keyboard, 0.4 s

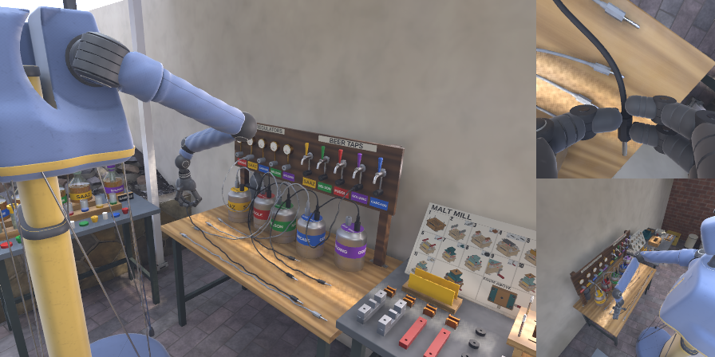R -414 710 1685, 4 98 18, -95 -2 31, 5, tips 0 -15 158, 15 9 161, -15 15 161. Base. Camera 845, 1 31 95, 100 -2 0

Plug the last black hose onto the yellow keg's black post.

> d23 r25 w5 e29 x5
